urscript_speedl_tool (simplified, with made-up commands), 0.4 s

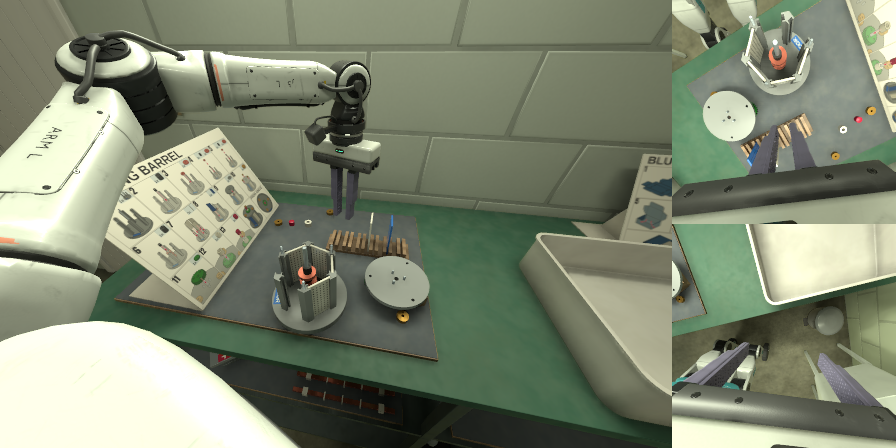R 462 199 -7, 0 100 0, 85 0 -53, 128. L 18 303 438, -1 100 -1, -86 0 51, 21. Head 32 38. Camera 488, 0 62 79, 100 0 0

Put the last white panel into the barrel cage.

right: speedl(in_tool([0.000, 0.000, 0.000, 0.00, 0.00, 0.00]), a=5)
right: rq_move(0)
left: speedl(in_tool([-0.159, -0.080, 0.011, 0.00, -0.01, -0.65]), a=5)
left: rq_move(213)
set_head([0.00, 0.00])
